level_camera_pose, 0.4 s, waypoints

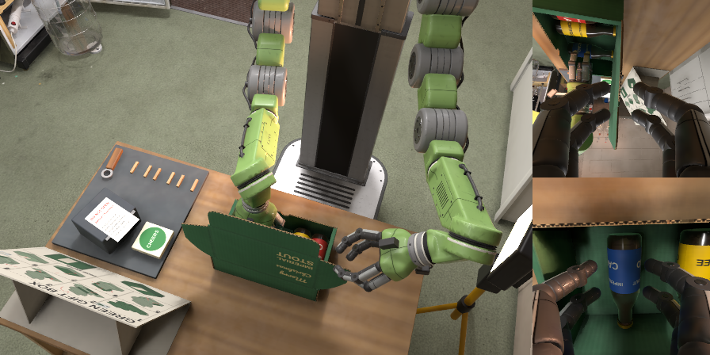R -27 1087 572, 2 100 5, 95 0 -32, 52, tips 19 -34 146, 18 34 147, -18 34 147, -18 -34 146. L 155 900 403, -73 67 14, -18 1 -98, 25, tips 19 21 146, 18 -21 146, -18 -21 147, -18 21 147. Base. Camera 1910, 0 83 56, 100 1 0
R493772393502600505595500468052t500500500i500500500m500500500r500500500 L539725351427567514482501402025t500500500i500500500m500500500r500500500 B500500500

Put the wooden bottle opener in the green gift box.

R480758402502600505595500468038t500508500i500492500m500492500r500508500 L539725351427567514482501402026m500501499
